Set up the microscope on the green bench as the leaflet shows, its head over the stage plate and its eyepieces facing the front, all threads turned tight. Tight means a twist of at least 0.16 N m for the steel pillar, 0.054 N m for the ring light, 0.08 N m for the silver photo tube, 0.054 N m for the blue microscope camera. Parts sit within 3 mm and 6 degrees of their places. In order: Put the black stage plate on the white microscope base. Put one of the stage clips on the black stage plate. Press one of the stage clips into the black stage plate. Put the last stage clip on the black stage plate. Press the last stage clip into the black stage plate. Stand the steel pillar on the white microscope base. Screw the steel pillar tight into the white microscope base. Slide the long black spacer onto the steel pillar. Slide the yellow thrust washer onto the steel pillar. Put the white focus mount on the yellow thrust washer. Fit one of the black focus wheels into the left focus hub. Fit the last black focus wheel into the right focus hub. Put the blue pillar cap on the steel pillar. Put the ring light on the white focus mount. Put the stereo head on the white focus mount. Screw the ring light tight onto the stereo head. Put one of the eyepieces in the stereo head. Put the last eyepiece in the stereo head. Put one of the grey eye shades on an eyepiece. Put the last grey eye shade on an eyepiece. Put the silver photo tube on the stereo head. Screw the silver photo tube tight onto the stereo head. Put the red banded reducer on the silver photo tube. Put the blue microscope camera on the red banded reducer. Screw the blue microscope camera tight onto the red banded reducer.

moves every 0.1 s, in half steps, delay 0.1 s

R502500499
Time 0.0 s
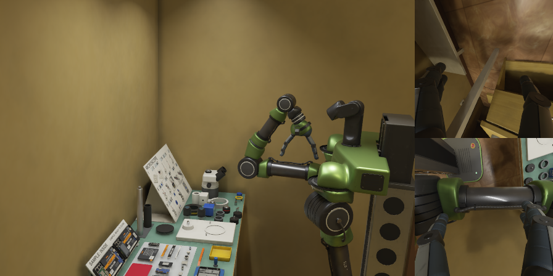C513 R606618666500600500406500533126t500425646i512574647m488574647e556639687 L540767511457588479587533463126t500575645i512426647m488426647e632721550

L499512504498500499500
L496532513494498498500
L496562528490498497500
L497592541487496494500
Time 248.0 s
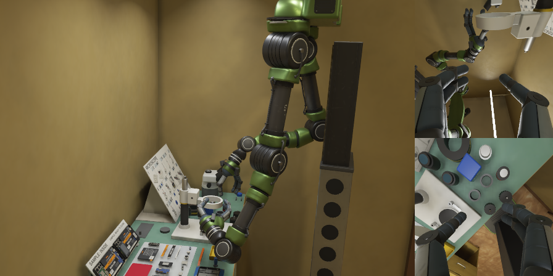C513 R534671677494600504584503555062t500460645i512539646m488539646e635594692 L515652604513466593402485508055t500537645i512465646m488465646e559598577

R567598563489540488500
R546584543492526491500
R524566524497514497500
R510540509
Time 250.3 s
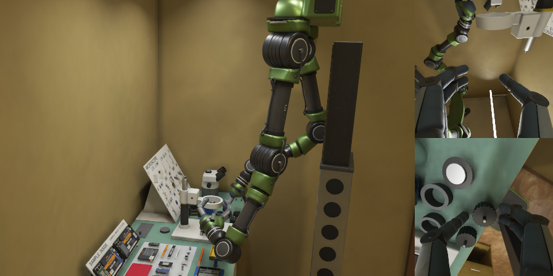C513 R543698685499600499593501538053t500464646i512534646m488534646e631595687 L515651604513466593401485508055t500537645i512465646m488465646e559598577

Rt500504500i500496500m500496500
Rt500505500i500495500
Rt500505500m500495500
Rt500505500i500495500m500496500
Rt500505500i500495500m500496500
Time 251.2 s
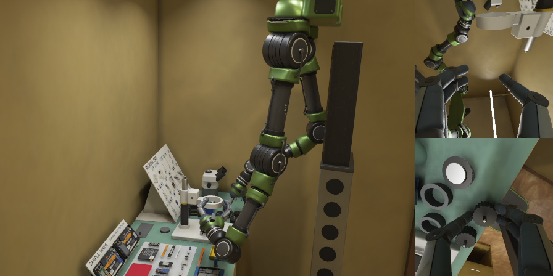C513 R543698685499600499593501538037t500473646i512527647m488527647e631595687 L515651604513466593401485508055t500537645i512465646m488465646e559598577

Rt500513496i500491498m500492498
Rt500521493i500484496m500486496
Rt500521492i500482495m500484495
Rm500483495
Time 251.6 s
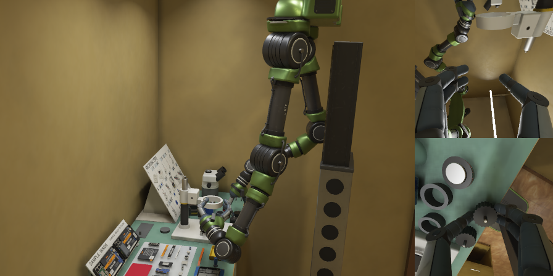C513 R543698685499600499593501538033t500476645i512526646m488526646e631595687 L515651604513466593401485508055t500537645i512465646m488465646e559598577

Rt500520493
R502496501
R502478501
R501456498
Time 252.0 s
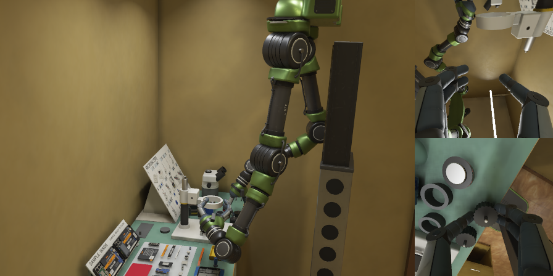C513 R543697685499600499593501538033t500476644i512526646m488526646e632595687 L515651604513466593401485508055t500537645i512465646m488465646e559598577

R499430483492492506500
R495414465484482512500
R491400437468466524500
R485392414457452533500
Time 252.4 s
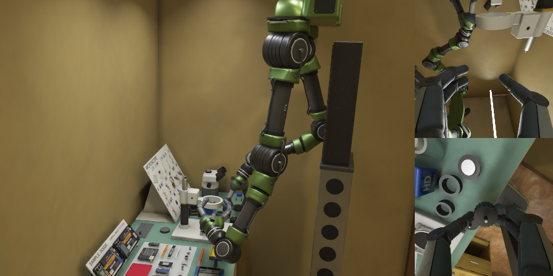C513 R542685680494599491589509545033t500476644i512526646m488526646e638593686 L515651604513466593402485508055t500537645i512465646m488465646e559598577

R478390396448442543500
R468390389442436550500
R463396385439434553500
R456400385436434554500
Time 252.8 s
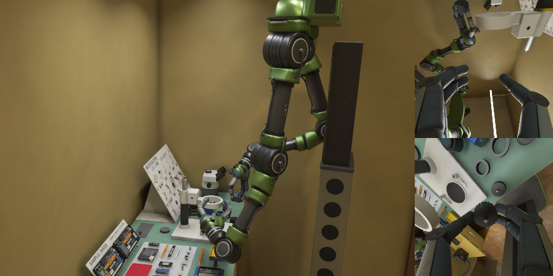C513 R537666661478588457562546564033t500476644i512526646m488526646e639592683 L515651604513466593402485508055t500537645i512465646m488465646e559598577

R448404385436434556500
R439408387436434556500
R431418394438438555500
R428430404444444550500
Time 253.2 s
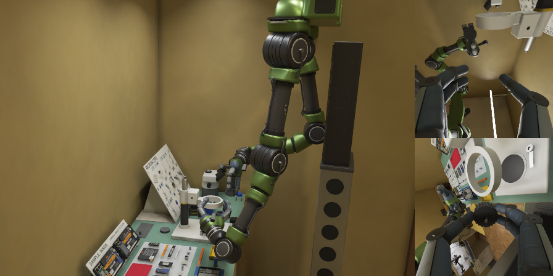C513 R528650641478558422517581556033t500476644i512526646m488526646e622597688 L515651604513466593402485508055t500537645i512465646m488465646e559598577

R437446423453456539500t500519494i500481494
R452460442467468528500
R474476467481482515500
R490488485491492508500
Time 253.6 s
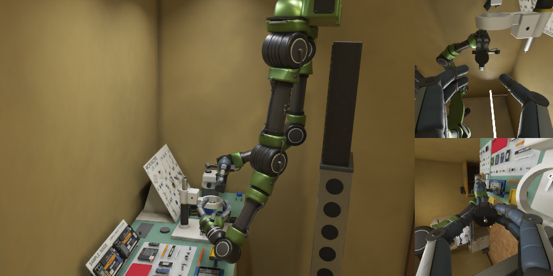C513 R518642630487536408490592537033t500476645i512526646m488526646e601599689 L514652604513466593401485508055t500537645i512465646m488465646e559598577

hold
hold
hold
hold
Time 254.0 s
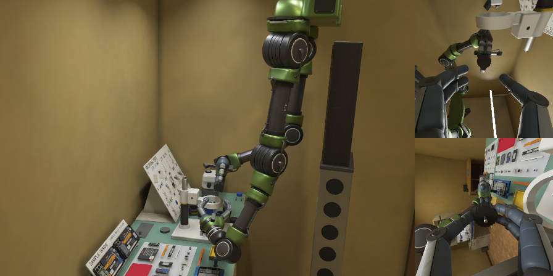C513 R518642630487534407488593536033t500476645i512526646m488526646e600599689 L515651604513466593401485508055t500537645i512465646m488465646e559598577

hold
R502500501
R502502501
hold
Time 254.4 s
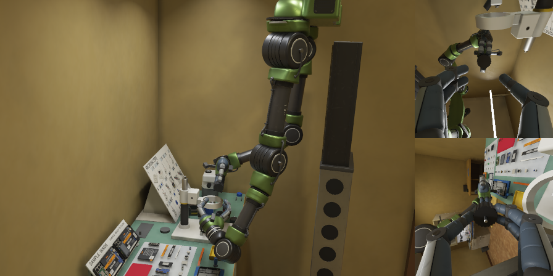C513 R518642630487534407489593536033t500476645i512526646m488526646e600599689 L515652604513466593401485508055t500537645i512465646m488465646e559598577

hold
hold
L503492520
L505486539498498499500
L508478565496498499500
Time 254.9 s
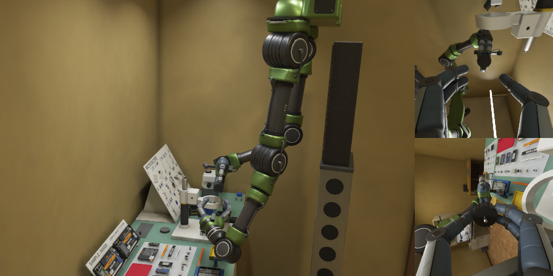C513 R518642629487534407489593536033t500476645i512526646m488526646e599599689 L515651605513466593401485508055t500537645i512465646m488465646e562599580

L513472577496498501500
L513472577
L511474570
L509478557
